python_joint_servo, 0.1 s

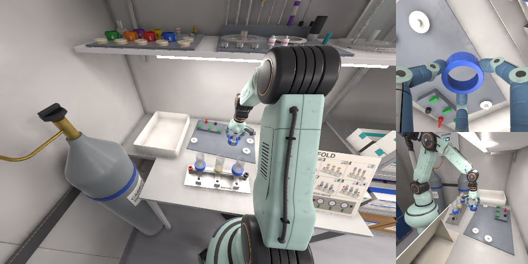R joints 34 25 106 3 44 -109, 403 -270 158, 1 -1 -100, 30 95 0, 51, tips 0 -32 145, 29 17 146, -30 17 146. Torso joints 318. Base. Camera 41 170 724, 63 -35 -69, -48 -87 0
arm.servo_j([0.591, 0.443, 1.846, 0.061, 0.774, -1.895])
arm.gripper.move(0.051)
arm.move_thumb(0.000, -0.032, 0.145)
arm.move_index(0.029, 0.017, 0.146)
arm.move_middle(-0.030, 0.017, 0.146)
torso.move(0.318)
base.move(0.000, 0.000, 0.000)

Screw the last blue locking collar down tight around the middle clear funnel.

arm.servo_j([0.549, 0.317, 1.945, 0.060, 0.809, -2.235])
arm.gripper.move(0.037)
arm.move_thumb(0.000, -0.001, 0.130)
arm.move_index(-0.010, -0.006, 0.120)
arm.move_middle(0.009, -0.005, 0.121)
